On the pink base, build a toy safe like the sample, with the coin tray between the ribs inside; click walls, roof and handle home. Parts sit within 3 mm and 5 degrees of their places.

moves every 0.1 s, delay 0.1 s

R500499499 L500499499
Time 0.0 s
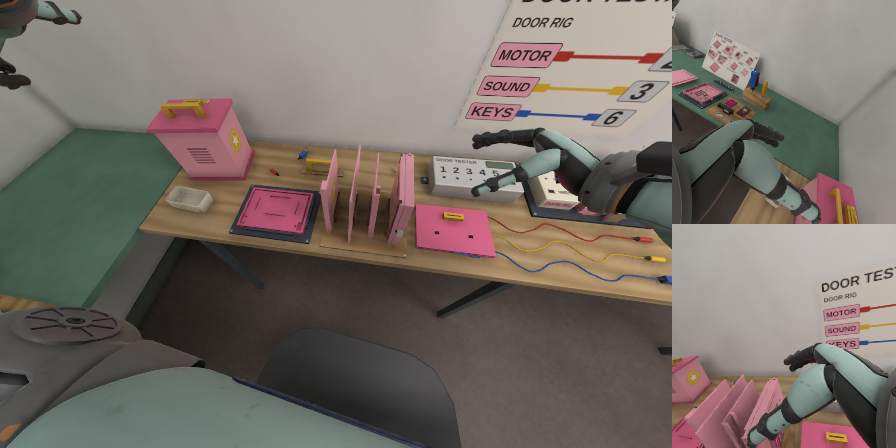C559 R550559309420553528531496595080t513490603i518589604m503590605e627571230 L413524328474550583582467546080t513510603i518411604m503411605e388497258 E516549

B499503500
L499498498 B498510501
B497520503
B495530504
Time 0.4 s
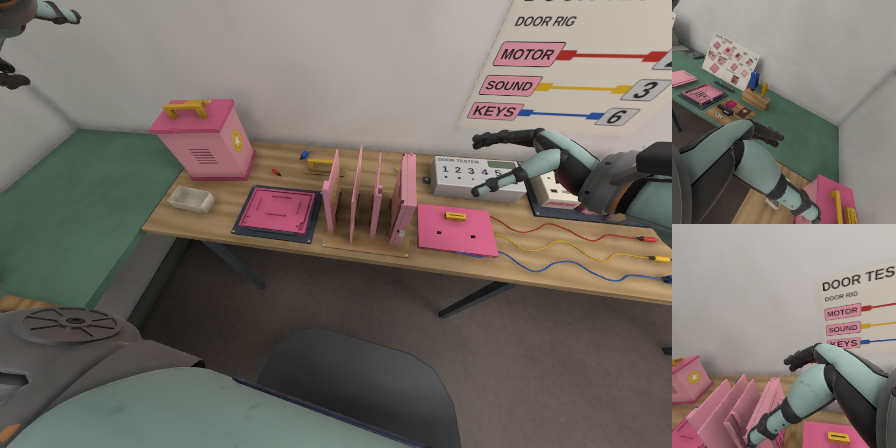C558 R549559309419552528531496595080t513490603i518589604m503590605e627571230 L413523328474550583583467546080t513510603i518411604m503411605e388497258 E516549

R493497500 B492539505
B490547507
B490554508
B489559508
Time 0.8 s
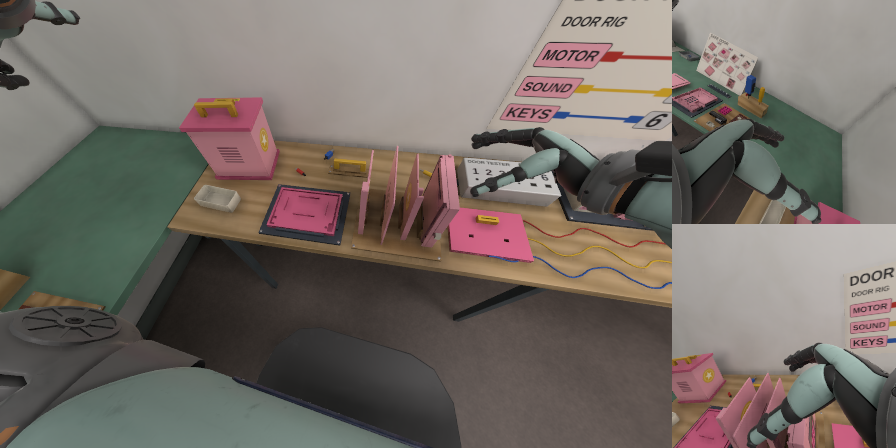C559 R549559309420553528531496595080t513490603i518589604m503590605e630571230 L413524328474550582582467546080t513510603i518411604m503411605e391497258 E516549

B488563508
B487565508
B487566509
B488565509
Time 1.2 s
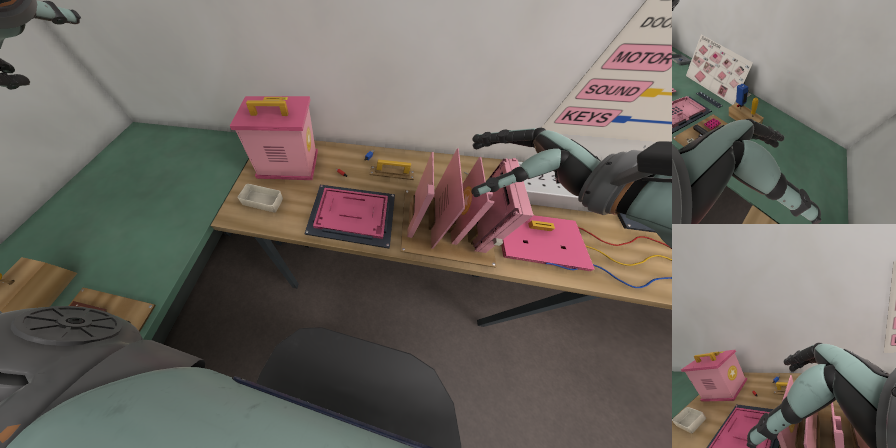C559 R550559309420553528531496595080t513490603i518589604m503590605e631571229 L413524328474550582582467546080t513510603i518411604m503411605e392497258 E516549

B489562508
B489558508
L503498499 B490552507
B491545506
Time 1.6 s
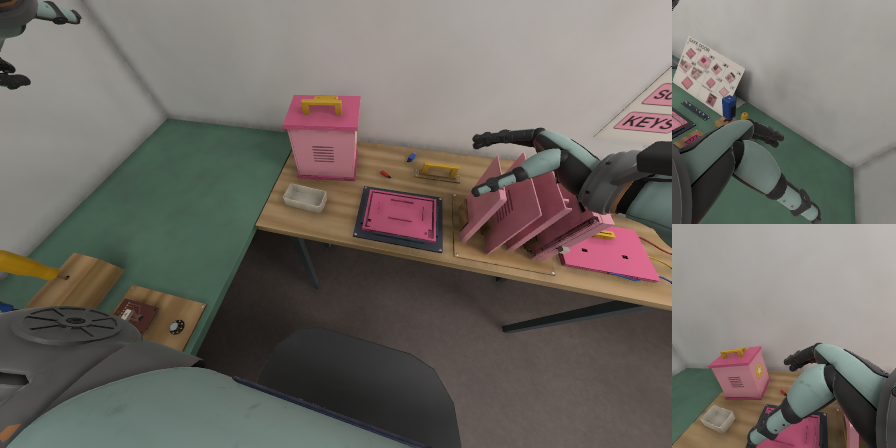C559 R550559309420553528531496595080t513490603i518589604m503590605e631571229 L413524328475551582582466546080t513510603i518411604m503411605e392497258 E516549

B493536505
B495527504
B497518502
hold
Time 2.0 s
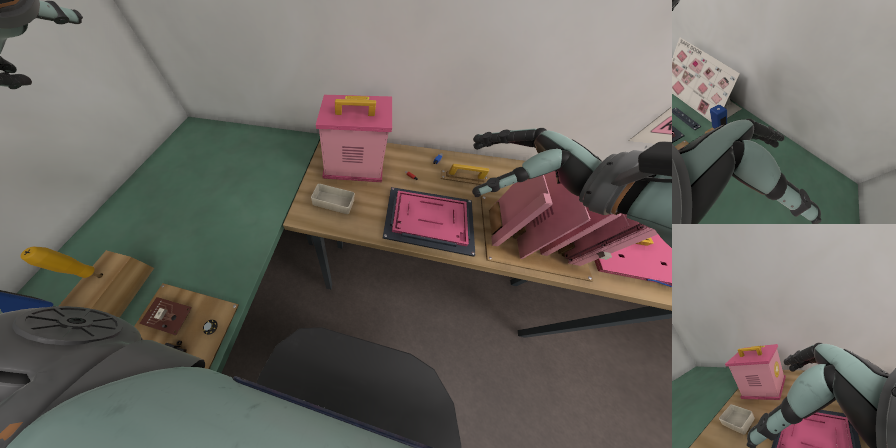C559 R550559309420553528531496595080t513490603i518589604m503590605e630571230 L414524328475551582582466546080t513510603i518411604m503411605e391497258 E516549

hold
hold
hold
hold
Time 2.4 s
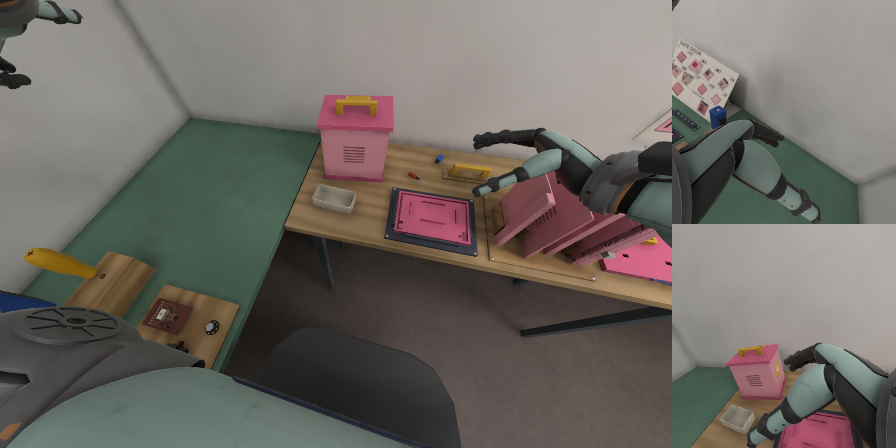C558 R550559309420552528531496595080t513490603i518589604m503590605e627571230 L414524328474550582582467546080t513510603i518411604m503411605e388497258 E516549

hold
hold
hold
hold
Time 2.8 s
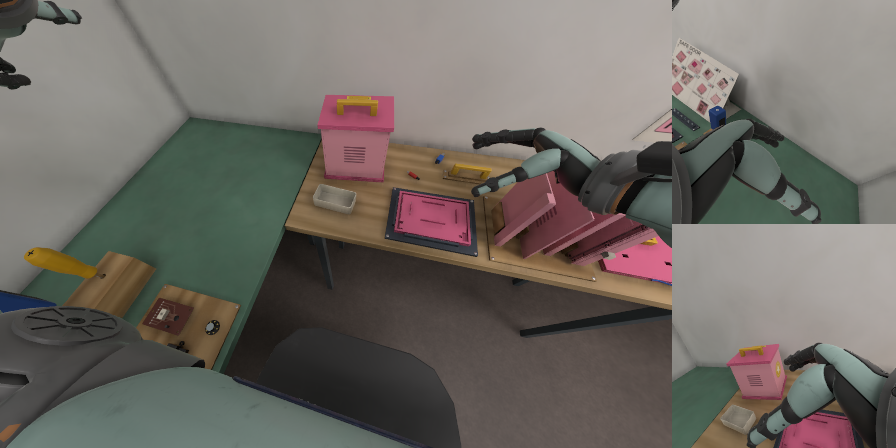C559 R550559309420553528531496595080t513490603i518589604m503590605e628571230 L414524328475550582582467546080t513510603i518411604m503411605e389497258 E516549

E493495
E471481
E441461
E418445
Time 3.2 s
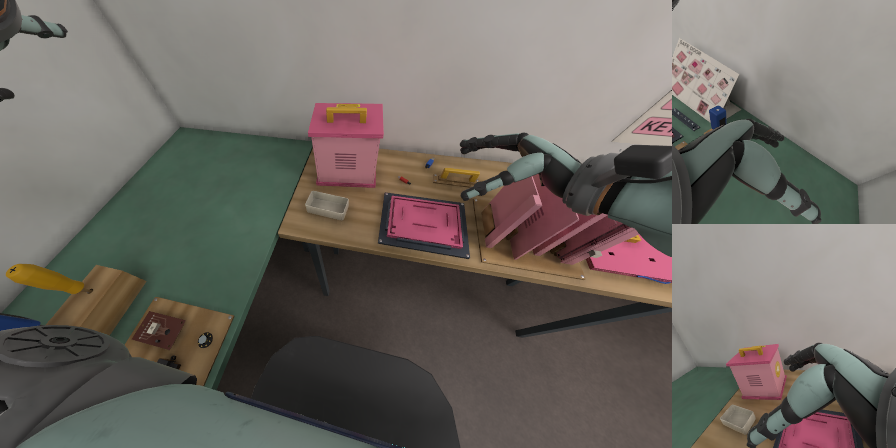C556 R544560312418553523524496597080t513490603i518589604m503590605e627572238 L407525321469550581579467551080t513510603i518411604m503411605e387498250 E512546

E413442
E430453
hold
hold
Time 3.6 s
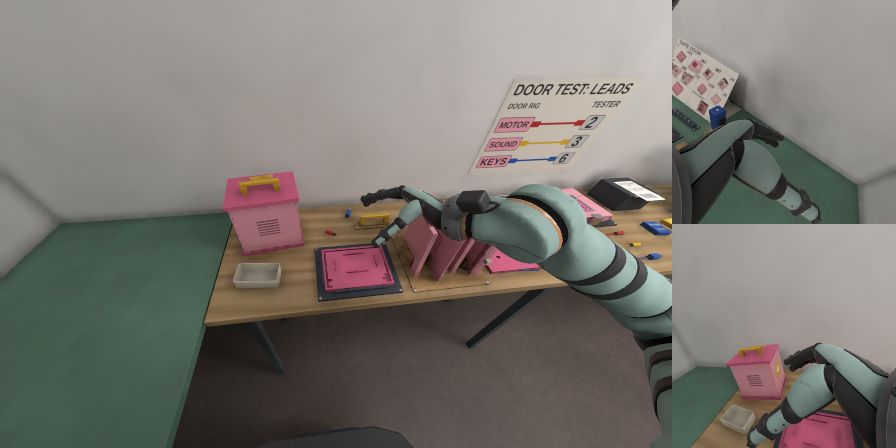C543 R514564319415553494491496599080t513490603i518589604m503590605e617576277 L382529282444550566558467575080t513510603i518411604m503411605e386502208 E492533

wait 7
Ri501500500m501500500
Ri502500500m502500500
hold
hold
hold
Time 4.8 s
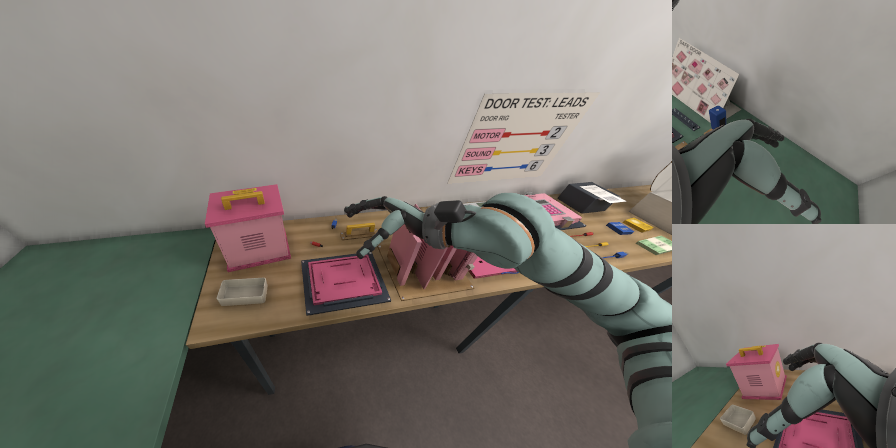C542 R511565319415553491487496599080t513490603i520589604m505590605e615577281 L380530277442550564555467577080t513510603i518411604m503411605e387503204 E490532

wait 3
R500498498499499501500
R498498496497498502500
R497497493495497503500e500499500
R496495491494495505500e502498499
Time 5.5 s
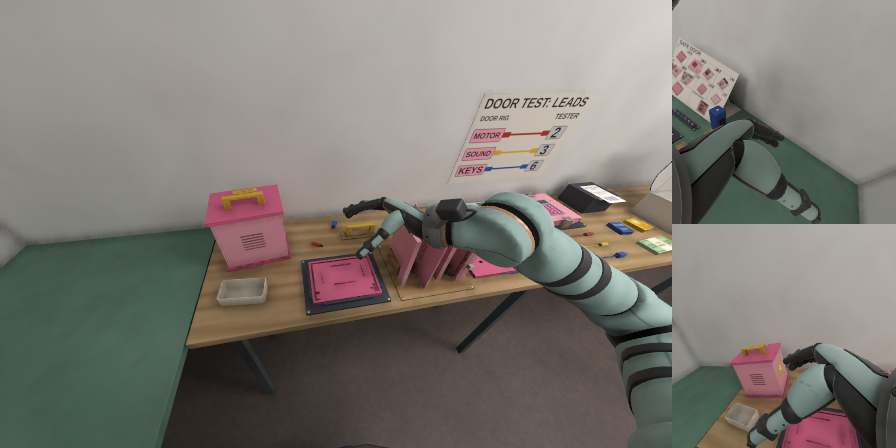C542 R510565318415550488485499599080t513490603i520589604m505590605e615577281 L380530277442550564555467577080t513510603i518411604m503411605e387503204 E490532

R495493489492494507500e502499499
R495491488489493509500e502500499
R495488488486493512500e502499498
R496484487484493514500e502500498
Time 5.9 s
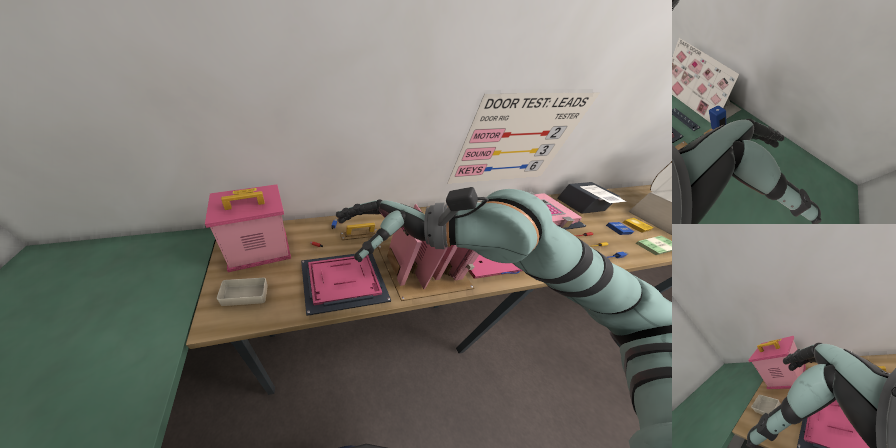C542 R508561313411537473475511596080t513490603i520589604m505590605e615576280 L380530277442550564555467577080t513510603i518411604m503411605e387503204 E490532

R497479487483492516500e502500498
R499474489481492518500e502499498
R502469493479493521500e502499497
R505466498477495523500e502500497
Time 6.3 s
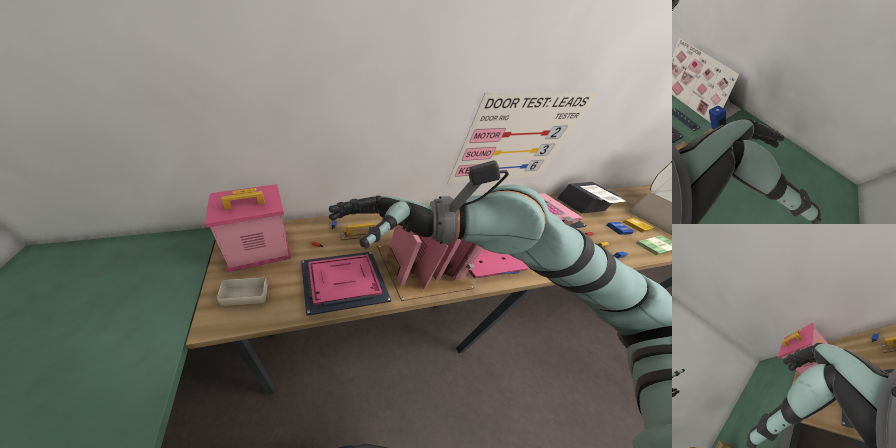C542 R507551308410504457460528587080t513490603i520589604m505590605e617575279 L380530277442550564555467577080t513510603i518411604m503411605e387503204 E490532

R509463505474497524500e502500497
R513460512472498526500e502500497
R518460520470500527500e502500497
R523463528468503528500e502501497
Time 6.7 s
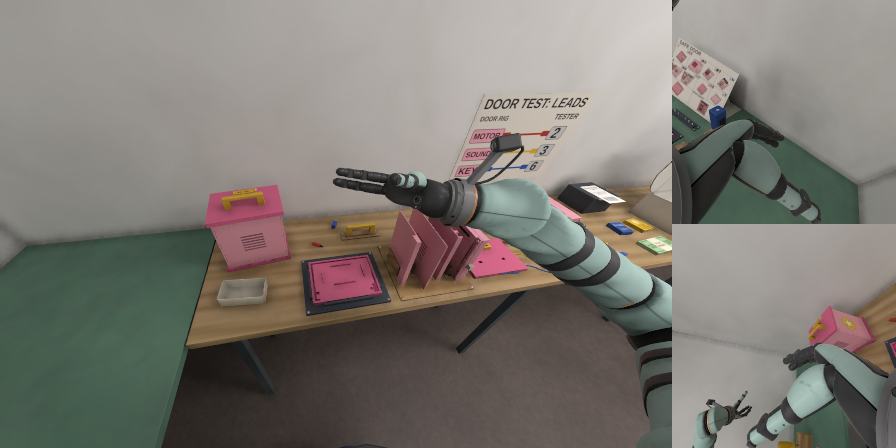C542 R512533312419455462443542571080t513490603i520589604m505590605e618574278 L380530278442550564555467577080t513510603i518411604m503411605e387503204 E490532

R528467536466505528500e502501497
R532475544464507527500e502500497
R535485549463508526500e503499497
R538496552461509525500
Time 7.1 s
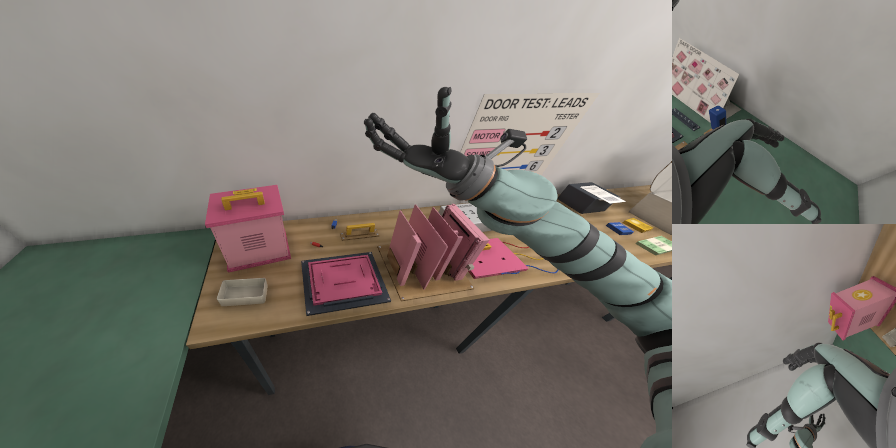C542 R525519331445416503429548552080t513490603i520589604m505590605e619574276 L380530278442550564555467577080t513510603i518411604m503411605e387503204 E490532

R538508552459510522500
R536518548458510521500e503498497
R534528543458509519500e501500498
R530536536458508516500e502498498
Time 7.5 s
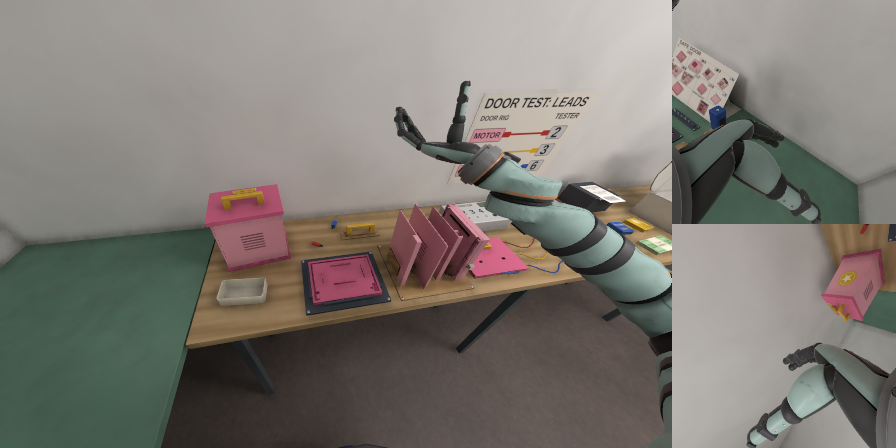C542 R543525355478423560419549532080t513490603i520589604m505590605e621572275 L380530277442550564555467577080t513510603i518411604m503411605e387503204 E490532

R526541527458507514500e502496498
R522544519459505513500e502496498
R517544510460503512500e502496499
R513541502461502512500e502495500
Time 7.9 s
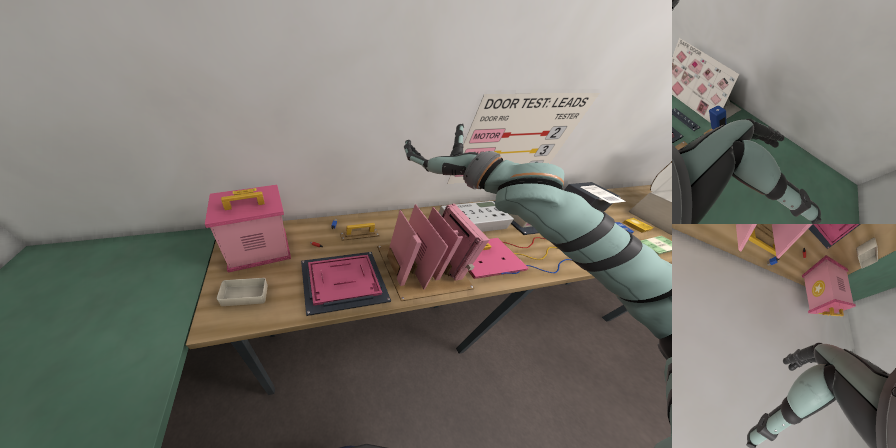C542 R554545367496470595411544510080t513490603i520589604m505590605e622571273 L380530277442550564555467577080t513510603i518411604m503411605e387503204 E490532

R510536496463501511500e502492500
R508530492465500511500e501491501
R506525488466500511500e501491502
R505519485469500510500e501491502
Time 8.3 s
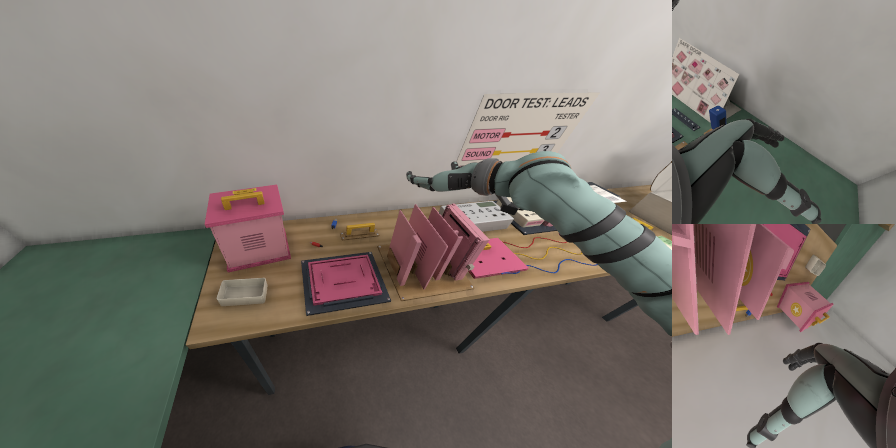C542 R558563365498524597404527491080t513490603i520589604m505590605e623569272 L380530277442550564555467577080t513510603i518411604m503411605e387503204 E490532

R504513484472500508500e500491503
R504507484475500507500e500492503
R503503485479500507500e500493502
R502501487483500506500e500494502
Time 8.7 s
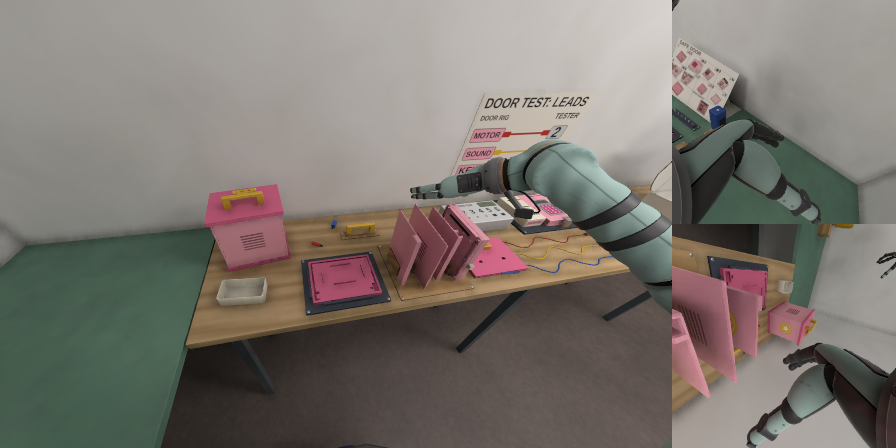C542 R560570358493560580402510484080t513490603i520589604m505590605e624565273 L380530277442550564555467577080t513510603i518411604m503411605e387503203 E490532

R502500488486499505500e500495501
R501499491489499504500e499497502
R501497494493500502500e499498502
R500498496497500501500
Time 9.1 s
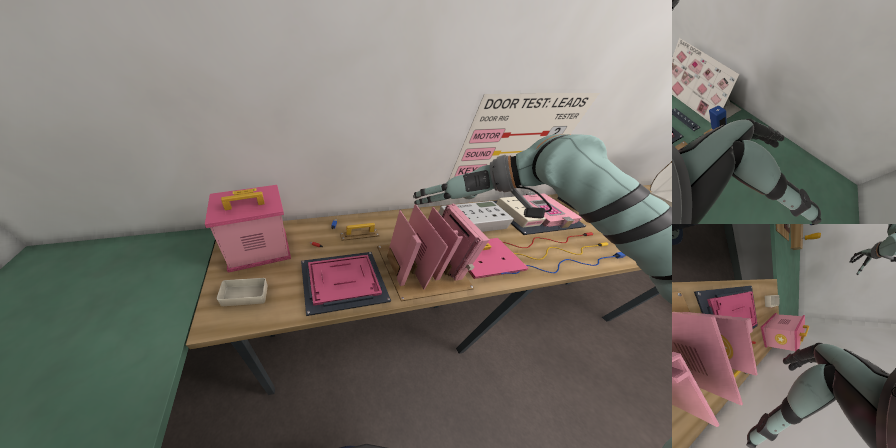C542 R561571354487573567402499482080t513490603i520589604m505590605e624563273 L380530278442550564555467577080t513510603i518411604m503411605e387503204 E490532

hold
R500499499500500500500
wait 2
R500498498
Rt500501500i500497501m500499500
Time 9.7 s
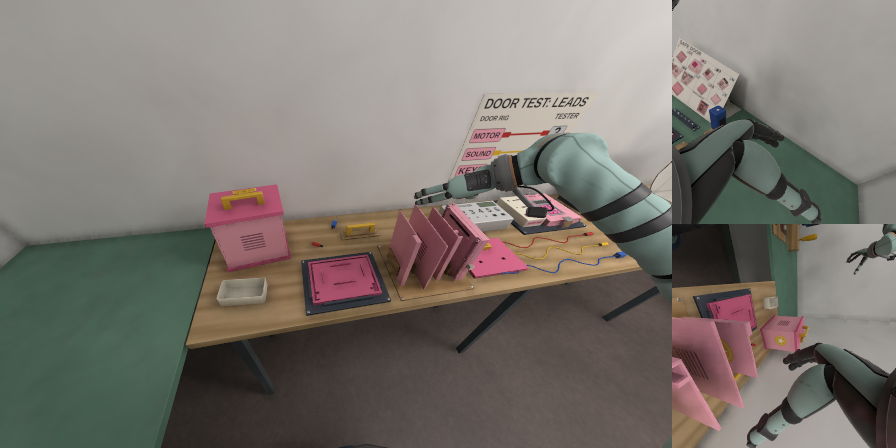C542 R561571353487574566402498482080t513490603i520589604m505590605e624563273 L380530277442550564555467577080t513510603i518411604m503411605e387503204 E490532

R500499499t500506501i500491501m500493500
R500501499t500511501i500486501m500488500
R500504498t500515501i500488500m500488500
R499506498t500513500i500490500m500488500
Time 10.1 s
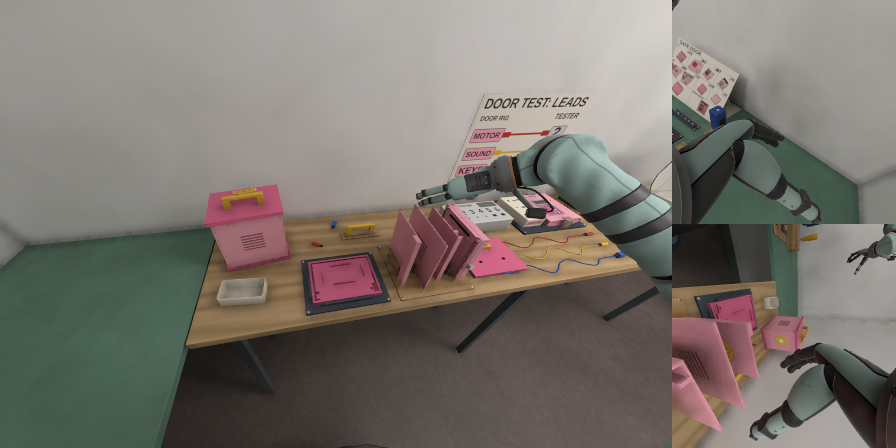C542 R561572353487574566402498482070t513497604i520578606m505581605e624563273 L380530277442550564555467577080t513510603i518411604m503411605e387503204 E490532

R499507498t500512500i500489500m500488500
R500507498t500512500i500488500m500488500
R500507498t500513500i500489500m500488500
R499507498t500511500i500492500m500488500
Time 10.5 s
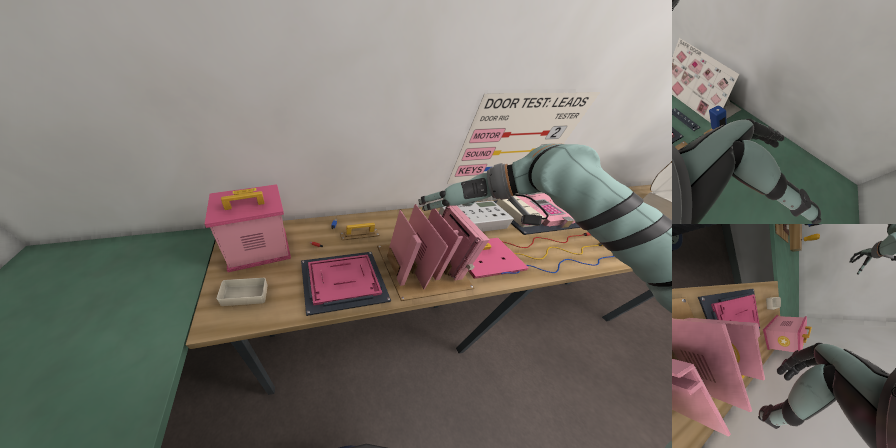C542 R561575353487574566402498482041t513512605i520565606m505567605e624565272 L380530277442550564555467577080t513510603i518411604m503411605e387503204 E490532

R499507498t500508500i500494500m500495500
R500507498t500503500i500496500m500495500
R500508498t500500499i500498500m500499500
R500508497t501508498i500494499m500494499
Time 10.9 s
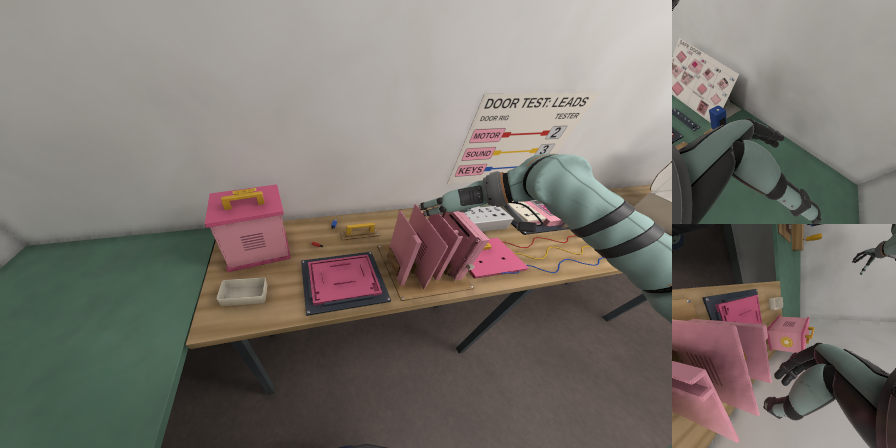C542 R561579352487574566402498482025t513521605i520558606m505559605e624567271 L380530277442550564555467577080t513510603i518411604m503411605e387503204 E490532

R499507497t500500499i500499500m500499500
R499507498t500507499i500496499m500496499
R500511499t499498501i500502500m500501500
R500516499
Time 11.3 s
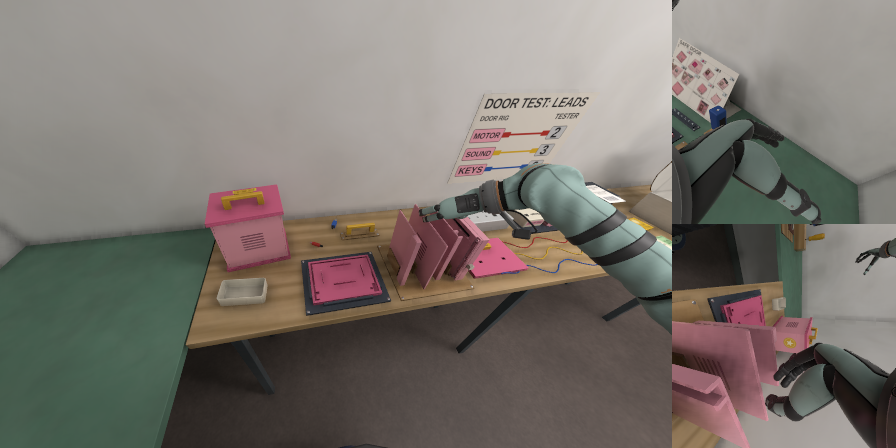C542 R560584352487574566402498482017t513525603i520554605m505555605e624570270 L380530277442550564555467577080t513510603i518411604m503411605e387503204 E490532

R500517499
R500517498
R500513498
R500508499
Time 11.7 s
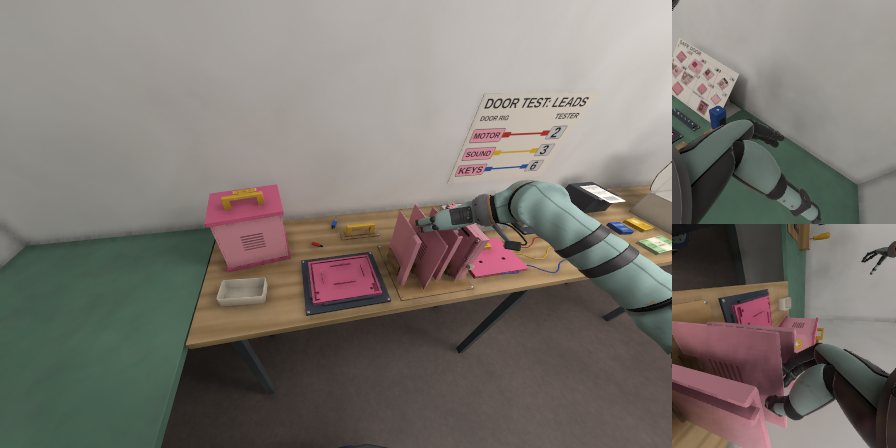C542 R560592352487574566402498482021t512523604i520556605m505556605e624574268 L380530277442550564555467577080t513510603i518411604m503411605e387503204 E490532

R500503499
R500500499
hold
hold
hold
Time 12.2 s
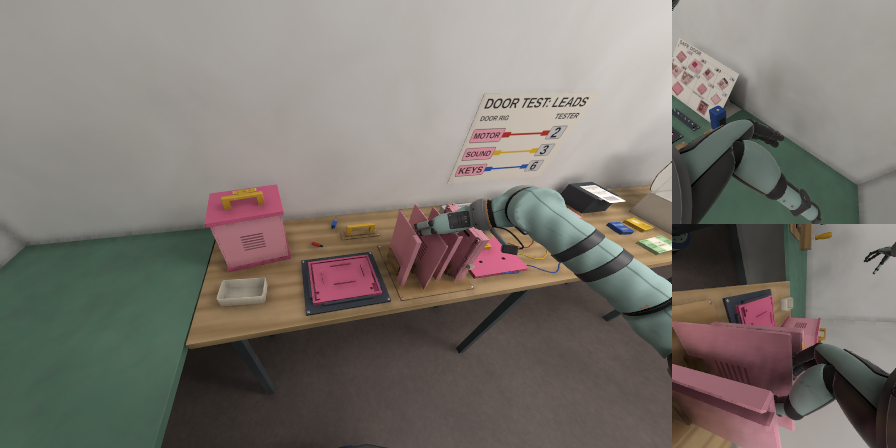C542 R560594352487574566402498482021t512522604i520556605m505557605e623576268 L380530277442550564555467577080t513510603i518411604m503411605e387503204 E490532

hold
hold
R499497498
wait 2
Rt500501500
R500498499t500505500i500496500m500496500
hold
